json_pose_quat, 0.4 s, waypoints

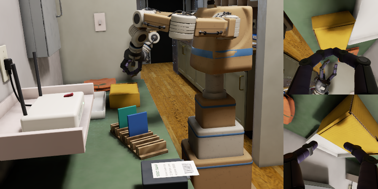R 460 -98 136, 63 21 -75, -56 79 -24, 55, tips 0 -36 146, 0 36 147. L 454 149 182, 17 -54 -83, 98 -2 21, 0, tips 0 10 142, 0 0 141. Base. Camera 493 1617 484, -5 -96 -27, -100 7 -6
{"right": {"position": [0.460, -0.098, 0.136], "rotation": [0.356, -0.321, 0.877, -0.009], "gripper": 0.055, "thumb": [0.000, -0.036, 0.146], "index": [0.000, 0.036, 0.147]}, "left": {"position": [0.454, 0.149, 0.182], "rotation": [0.266, 0.702, 0.649, -0.126], "gripper": 0.000, "thumb": [0.000, 0.010, 0.142], "index": [0.000, 0.000, 0.141]}, "base": [0.000, 0.000, 0.000]}

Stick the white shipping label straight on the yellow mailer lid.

{"right": {"rotation": [0.355, -0.316, 0.880, -0.010], "gripper": 0.057, "index": [0.000, 0.036, 0.146]}, "left": {"position": [0.454, 0.148, 0.181], "gripper": 0.010, "thumb": [0.000, 0.019, 0.144], "index": [0.000, -0.009, 0.145]}}
